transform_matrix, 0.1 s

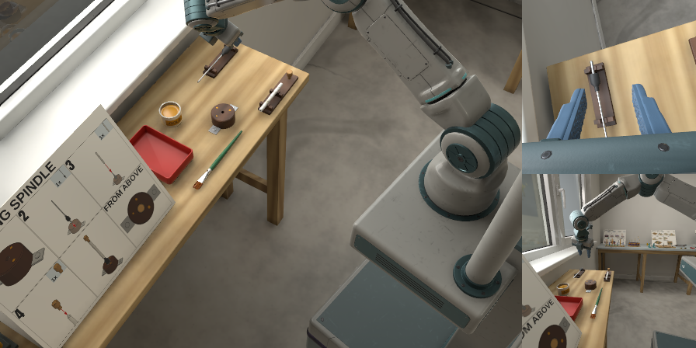R 726 -1 143, 20 -52 -83, -98 -5 -21, 46. Base. Camera -137 807 1276, 38 -41 -83, -74 -68 -1
matrix: -0.066 -0.977 0.204 0.726 -0.851 -0.051 -0.522 -0.001 0.521 -0.208 -0.828 0.143; gripper: 0.046
base: 0.000 0.000 0.000

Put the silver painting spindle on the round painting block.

matrix: 0.052 -0.964 0.261 0.750 -0.819 -0.191 -0.542 0.025 0.572 -0.186 -0.799 0.137
